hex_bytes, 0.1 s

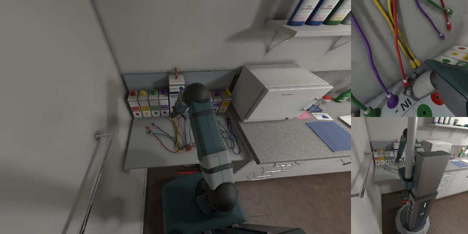R 27 762 694, 43 58 69, -81 59 1, 1, tips 15 36 123, 16 60 124, 7 45 63. Base. Head -10 49. Camera 1661, 0 76 65, 100 0 0

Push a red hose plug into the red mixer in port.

7F07F4816800800800FF2800800800800800800800800800800800800800800
